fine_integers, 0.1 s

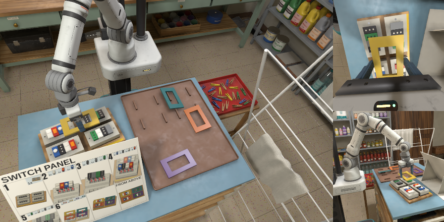R 492 -281 987, 6 5 -100, 99 13 6, 85. Base. Camera 1052 -190 1779, -51 28 -81, 35 93 10
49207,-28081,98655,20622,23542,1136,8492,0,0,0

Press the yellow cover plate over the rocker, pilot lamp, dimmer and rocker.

47664,-33606,98033,20295,23792,1264,7640,-23,0,0
